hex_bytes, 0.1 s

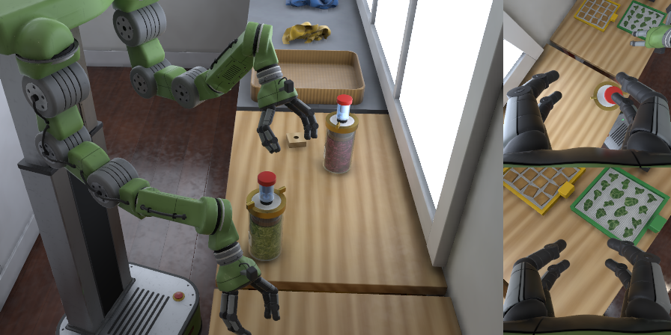R 13 999 754, 38 78 -50, -80 0 -60, 60, tips 18 -38 147, 18 38 147, -18 38 147, -18 -38 147. L 98 759 1103, 33 79 -51, -88 7 -46, 84, tips 18 51 147, 18 -50 147, -18 -50 147, -18 50 146. Base. Camera 1111, 0 61 80, 100 0 0

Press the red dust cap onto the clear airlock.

8008008008008008008488008008008008008008008008008008008008177327BB8327CF80953A800800800800800800800800800800800800800800800
